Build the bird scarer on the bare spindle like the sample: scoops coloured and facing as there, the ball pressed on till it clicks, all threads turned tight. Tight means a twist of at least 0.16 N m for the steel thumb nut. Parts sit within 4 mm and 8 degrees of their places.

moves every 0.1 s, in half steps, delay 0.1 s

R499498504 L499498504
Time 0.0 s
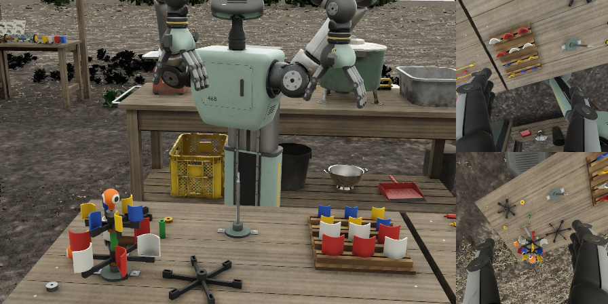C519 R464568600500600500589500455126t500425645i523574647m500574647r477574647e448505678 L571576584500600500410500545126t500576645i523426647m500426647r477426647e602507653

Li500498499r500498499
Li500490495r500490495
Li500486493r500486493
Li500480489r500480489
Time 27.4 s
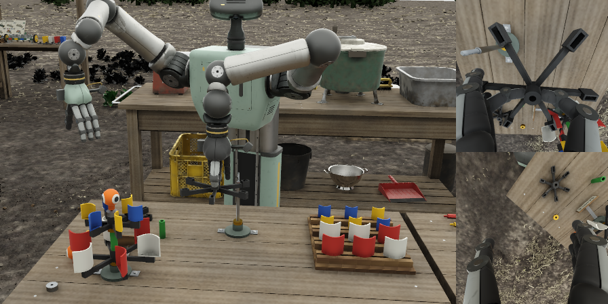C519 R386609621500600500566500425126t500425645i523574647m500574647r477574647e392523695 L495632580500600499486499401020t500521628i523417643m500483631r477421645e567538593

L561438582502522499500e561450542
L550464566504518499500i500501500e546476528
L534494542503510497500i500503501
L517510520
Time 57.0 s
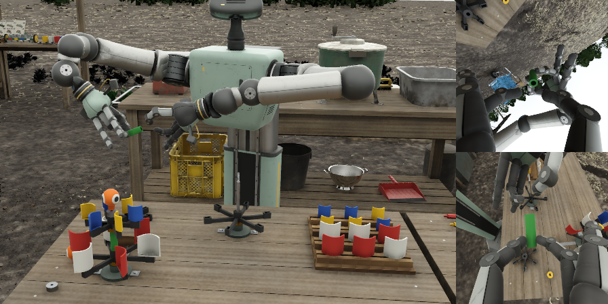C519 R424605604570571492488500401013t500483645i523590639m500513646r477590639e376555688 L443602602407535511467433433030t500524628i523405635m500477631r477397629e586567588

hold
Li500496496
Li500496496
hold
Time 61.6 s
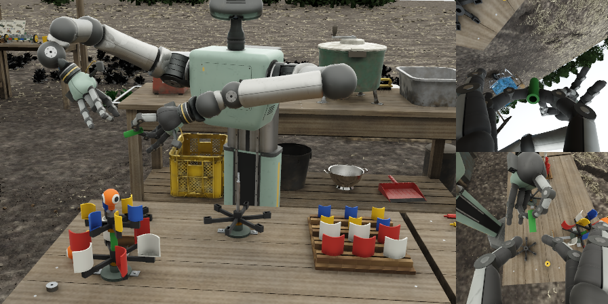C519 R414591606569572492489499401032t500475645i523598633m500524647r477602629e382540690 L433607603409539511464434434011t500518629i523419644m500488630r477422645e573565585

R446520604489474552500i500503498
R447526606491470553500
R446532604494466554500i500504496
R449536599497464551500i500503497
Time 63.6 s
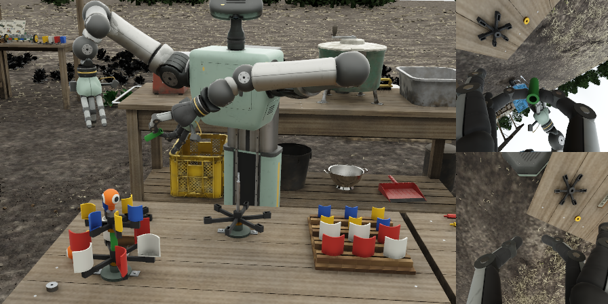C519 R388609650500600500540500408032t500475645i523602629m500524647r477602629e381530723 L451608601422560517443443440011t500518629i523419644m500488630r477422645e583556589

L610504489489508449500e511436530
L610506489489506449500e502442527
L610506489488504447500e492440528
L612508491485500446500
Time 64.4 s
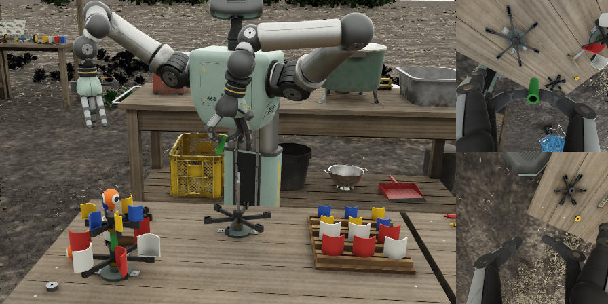C519 R388609650500600500540500408032t500475645i523602629m500524647r477602629e381530723 L499612597484598506415489448011t500518629i523419644m500488630r477422645e585533601

L539528496494496479500
L516522499
L507516502
L503510503
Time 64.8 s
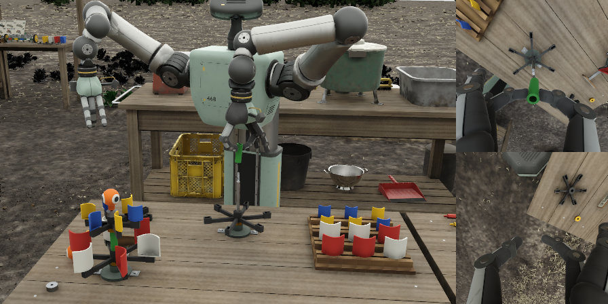C519 R388609650500600500540500408032t500475645i523602629m500524647r477602629e381530723 L509618596500600501416500445011t500518629i523419644m500488630r477422645e581530602

L502506501
L502504501
hold
hold
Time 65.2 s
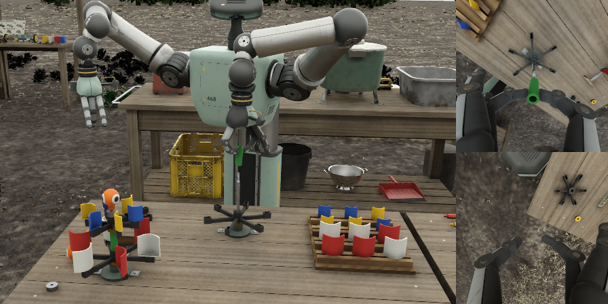C519 R388609650500600500540500408032t500475645i523602629m500524647r477602629e381530723 L509620596500600500416500445011t500518629i523419644m500488630r477422645e581531601

L501498502
hold
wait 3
L501510502498500494500
L498520501499500490500
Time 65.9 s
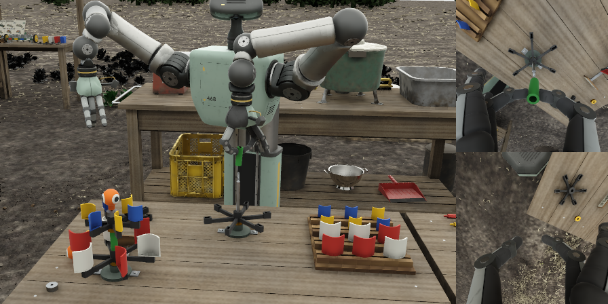C519 R388609650500600500540500408032t500475645i523602629m500524647r477602629e381530723 L509620596500600500416500445011t500518629i523419644m500488630r477422645e581531601

L496530501501500489500t500494498i500501500m500510494
L498536501501500491500
L501538502
L502536501i500502501
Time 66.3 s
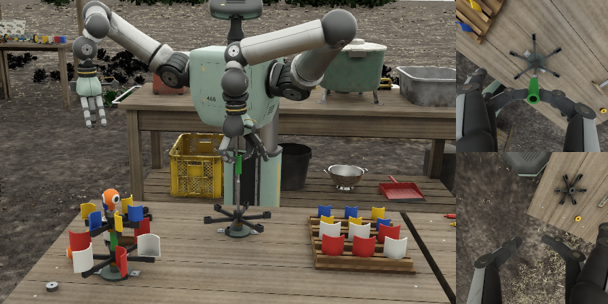C519 R387609650500600500540500408032t500475645i523602629m500524647r477602629e381530723 L508627595508600501416507445011t500518629i523420644m500489630r477422645e573531598

L504528501
L503522503
L501522504
L501528502503500503500
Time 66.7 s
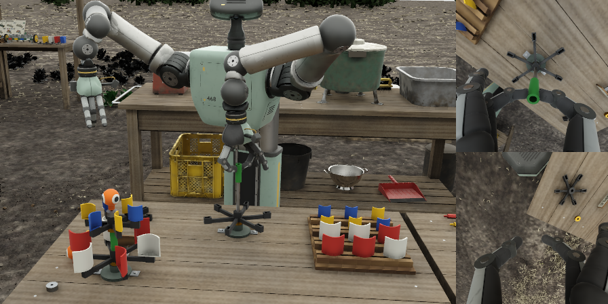C519 R388609650500600500540500408032t500475645i523602629m500524647r477602629e381530723 L508633595508600501416507446011t500518629i523422645m500489630r477422645e572535596

L502532499514500510500e526530488
L504532499527500519500e546544488
L506532500534498523500e557554489
L504532501537500524500
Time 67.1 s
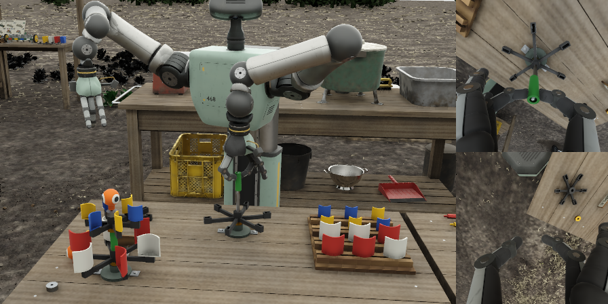C519 R387609650500600500540500408032t500475645i523602629m500524647r477602629e381530723 L508640596499599514416507446011t500518629i523422645m500489630r477422645e577541594

L504534501537500524500
L502532501534500523500
L503534503534500523500e528568489
L502534501534500521500e526568488
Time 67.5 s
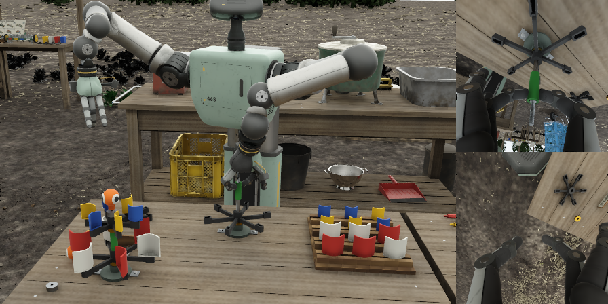C519 R388609650500600500540500408032t500475645i523602629m500524647r477602629e381530723 L508647596482590540415506448011t500518629i523422645m500489630r477422645e587553592

L502536501524500516500e510548491
L503538503513500509500
L503528503
L501516504
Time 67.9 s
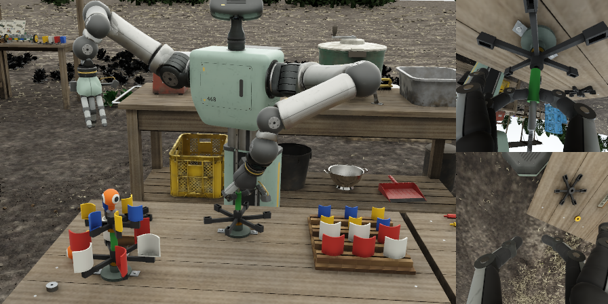C519 R388609650500600500540500408032t500475645i523602629m500524647r477602629e381530723 L508655596474580553414505449011t500518629i523422645m500489630r477422645e590564590

hold
L502500501
L502500501
Lt500493497m500509496
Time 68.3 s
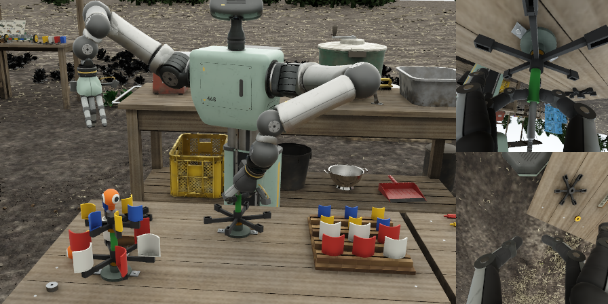C519 R388609650500600500540500408032t500475645i523602629m500524647r477602629e381530723 L508656596474581553414505449011t500518629i523422645m500489629r477422645e590565589

hold
Rt500499500
Rt500491503m500508502
Rt500474505m500525504
Rt500463503m500541502
Rt500459498m500542498
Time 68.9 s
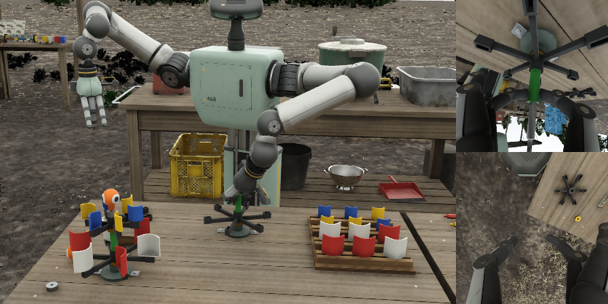C519 R388609650500600500540500408059t500462649i523602629m500538650r477602629e381530723 L508656596474581553414505449011t500518629i523422645m500489630r477422645e590565589

hold
Rt500481495m500514496
Rt500490497
hold
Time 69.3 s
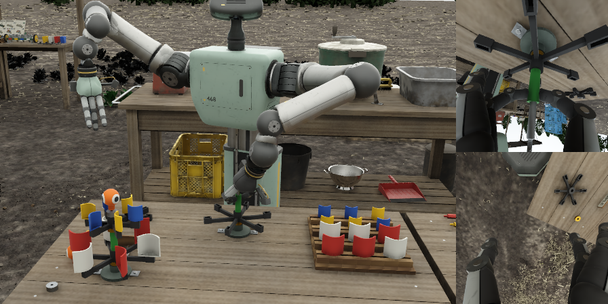C519 R388609650500600500540500408126t500428646i523602629m500573647r477602629e381530723 L508656596474581553414505449011t500518629i523422645m500489630r477422645e590565589

Rt500497499
Lt500495497m500506497
Lt500499499m500502499
Lt500501500m500500501
Lm500499500
Lt500501500
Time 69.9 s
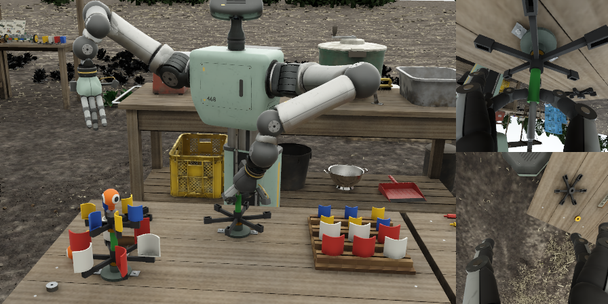C519 R388609650500600500540500408126t500424645i523602629m500574647r477602629e381530723 L508656596474581553414505449013t500519629i523422645m500488630r477422645e590565589

Lt500501500m500499499
Lt500503500m500497500
Lt500506500i500491495m500491500r500491495
Lt500507500i500486492m500492500r500483491
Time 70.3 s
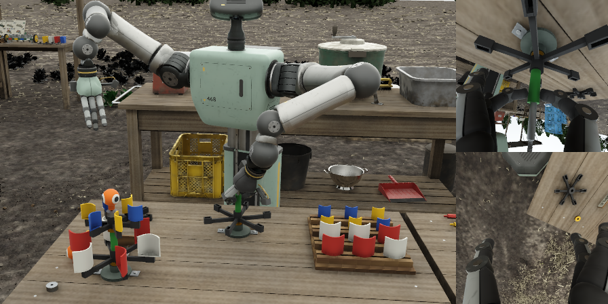C519 R388609650500600500540500408126t500424645i523602629m500574647r477602629e381530723 L508656596474581553414505449017t500521629i523422645m500486630r477422645e590565589

Lt500503500i500486492m500495501r500483491
Lt500499500i500487491r500487491
Li500488491r500492493
Rt500503500m500498500 L502496499r500493494
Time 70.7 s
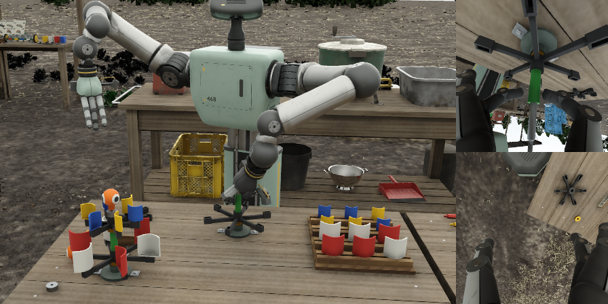C519 R388609650500600500540500408126t500424645i523602629m500574647r477602629e381530723 L508656596474581553414505449027t500524629i523404634m500479631r477405635e590565589

Rt500506500m500494500 L508484491i500494495r500492493
Rt500509500m500491500 L517472480
Rt500510500m500490500 L522462470r500497497
Rt500511500m500490500 L524452468i500499499r500497497
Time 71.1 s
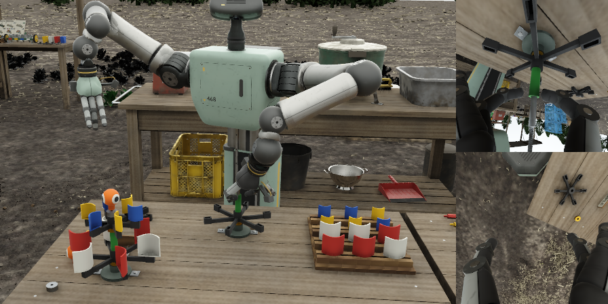C519 R388609650500600500540500408115t500433645i523602629m500565647r477602629e381530723 L511651592473581553414505449026t500523629i523398630m500479631r477399631e591563591

Rt500509500m500489500 L517434480496502499500
Rt500507500m500489500 L506416498489506499500
Rt500506500m500489500 L494396529479514500500
Rt500506500m500489500 L485384553470522499500e506430527
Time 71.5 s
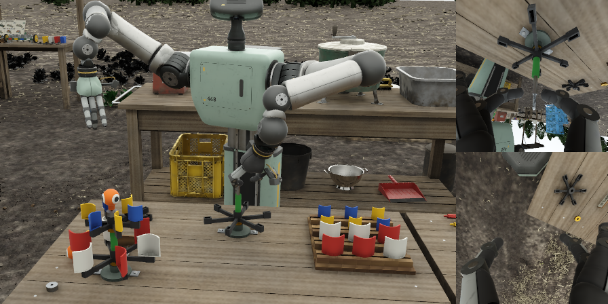C519 R388609650500600500540500408095t500441645i523602629m500554647r477602629e381530723 L513637590475583549413503451026t500523629i523398629m500479631r477400631e593557593

Rt500507500m500489496 L479380567464528499500e492420530
Rt500508499m500489491 L477386570461532497500e478418530
Rt500508499m500489487 L478390572461538495500e464410534
Rt500509498m500490487 L476394572462540491500e450392549
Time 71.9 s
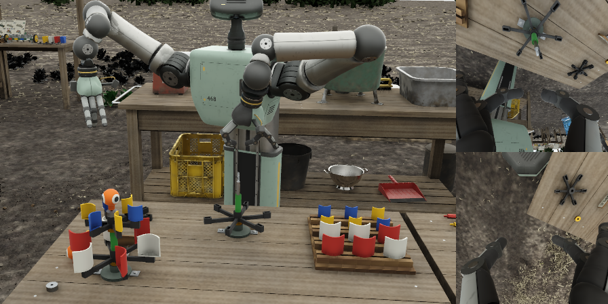C519 R388609650500600500540500408073t500448645i523602629m500539641r477602629e381530723 L508612604485595528404493472026t500523629i523398629m500479631r477400631e594541600

Rt500509495m500490492 L476402572464540490500e443386566
Rt500509492m500496496 L479414569467538489500e444400570
Rt500509489m500497499 L487446554476530491500
Rt500509487m500498499 L492478534485520492500
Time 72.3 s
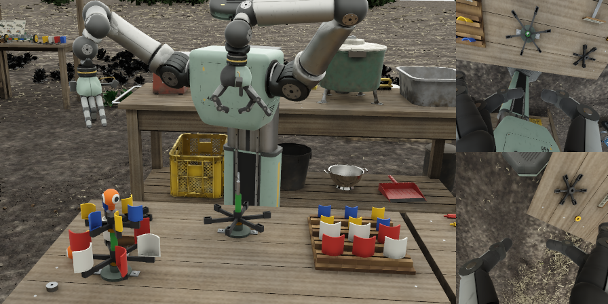C519 R388609651500600500540500408052t500459640i523602629m500529631r477602629e381530723 L504593618497600504400497502026t500523629i523398629m500479631r477400631e583519613

Rt500510491 L498496513
Rt500504499m500497499
Rt500499505i500497503m500492498r500497503
Rt500497501i500501500m500499500r500501500
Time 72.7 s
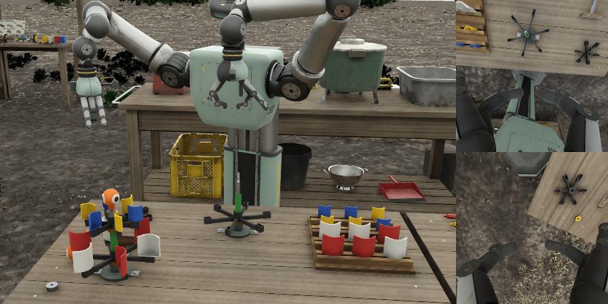C519 R388609650500600500540500408040t500468631i523602629m500526630r477602629e381530723 L503592620500600500400500508026t500523629i523398629m500479631r477400631e579514616

Rt500501498m500501501
Rt500503496i500501499r500501499
Rt500504498
R501498502
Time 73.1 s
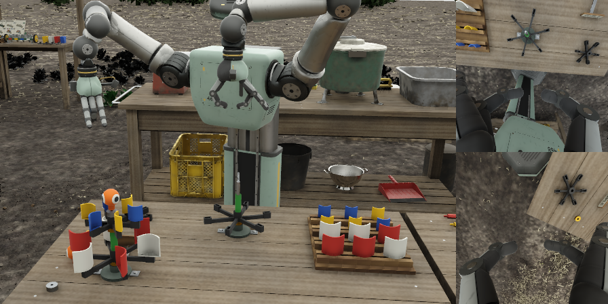C519 R388609650500600500540500408040t500469629i523601631m500526631r477601631e381530723 L503592620500600500400500508026t500523629i523398629m500479631r477400631e579514616

Ri500502498r500502498
hold
Rr500503497
hold
R502494501 L502494501
R502484501e501484498 L502484501e498486501
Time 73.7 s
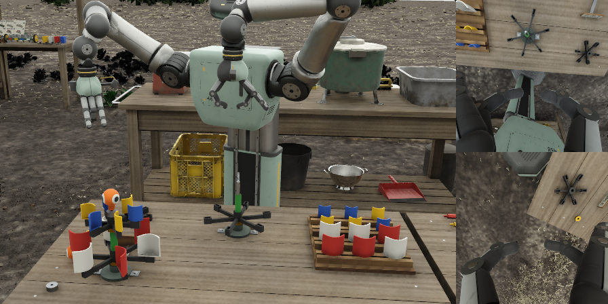C519 R387609651500600500540500408038t500471629i523601631m500526631r477601631e381530723 L503592620500600500400500507026t500523629i523398629m500479631r477400631e579514616

R502470501e499470498 L502470501e498470499
R502458501e499460498 L503458503e498458499
R503448503e501454498 L503450503e498456501
R502444501e503452497 L502446501e499454502
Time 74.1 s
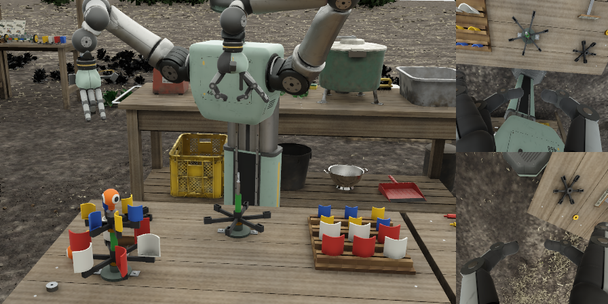C519 R387602651500600500540500408038t500471629i523601631m500526631r477601631e381525723 L503585620500600500400500507026t500523629i523398629m500479631r477400631e579509617

R502450501e501454498 L502452501e498456501
R502458501e501458496 L502458501e498458499
R502458501e499458496 L502460501e498458499
R502456501e501458496 L502458501e498458499
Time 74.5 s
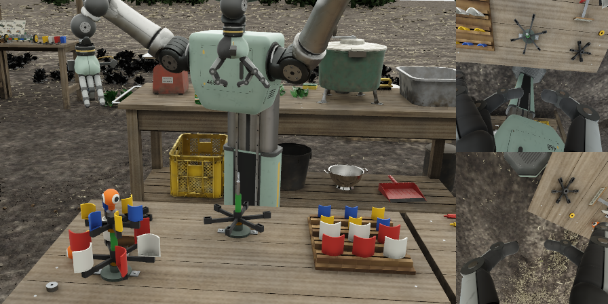C519 R387592651500600500540500408038t500471629i523601631m500526631r477601631e381515723 L503574620500600500400500507026t500523629i523398629m500479631r477400631e579499617

R502456501e501458498 L502456501e498458499
R502458501e501458498 L503458503e498460499
R502458501e499458498 L503460503e497460497
R502458501e499458496 L502460501e497458497
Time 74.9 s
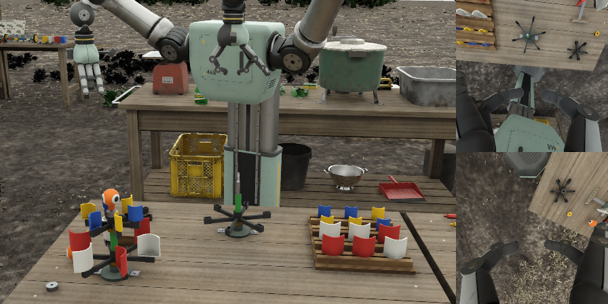C519 R387581650500600500540500408038t500471629i523601631m500526631r477601631e381504723 L503564620500600500400500507026t500523629i523398629m500479631r477400631e579488617

R503462503e499460496 L502462501e497458497
R502470501e497464497 L502470501e496462493
R502484501e497478497 L502484501e496478495
R502494501 L502494501e497494497
